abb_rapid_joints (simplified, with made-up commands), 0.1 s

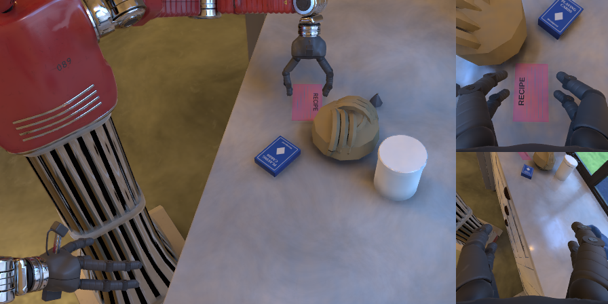R joints 60 28 -39 87 97 -89 17, 542 -61 232, -7 74 -67, 87 37 32, 126, tips 18 -74 147, 18 74 147, -18 74 147, -18 -74 147. L joints -34 46 58 99 -95 93 -152, 272 615 63, 42 -32 -85, -61 -79 0, 80, tips 18 48 147, 18 -48 146, -18 -48 146, -18 48 146. Torso joints 608. Camera 1138 -55 1212, -56 26 -79, 52 85 -9
T_ROB_R: MoveAbsJ [60.3,28.4,-39.3,86.7,96.5,-89.2,16.7], v10, fine, tool0;
T_ROB_R: g_MoveTo 126.1;
T_ROB_R: Set_thumb [18.4,-73.8,146.7];
T_ROB_R: Set_index [18.4,73.6,146.7];
T_ROB_R: Set_middle [-18.4,73.6,146.7];
T_ROB_R: Set_ring [-18.4,-73.6,146.7];
T_ROB_L: MoveAbsJ [-33.7,45.7,57.7,99.1,-95.0,92.7,-151.7], v10, fine, tool0;
T_ROB_L: g_MoveTo 79.9;
T_ROB_L: Set_thumb [18.4,47.7,146.5];
T_ROB_L: Set_index [18.4,-48.2,146.4];
T_ROB_L: Set_middle [-18.4,-48.2,146.4];
T_ROB_L: Set_ring [-18.4,48.2,146.4];
Set_torso [608.2];

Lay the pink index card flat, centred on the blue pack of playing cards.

T_ROB_L: MoveAbsJ [-33.6,45.3,56.9,98.5,-95.4,91.9,-152.5], v40, fine, tool0;
T_ROB_L: g_MoveTo 80.3;
T_ROB_L: Set_thumb [18.4,47.8,146.5];
T_ROB_L: Set_index [18.4,-47.8,145.9];
T_ROB_L: Set_middle [-18.4,-47.8,145.9];
T_ROB_L: Set_ring [-18.4,47.8,145.9];
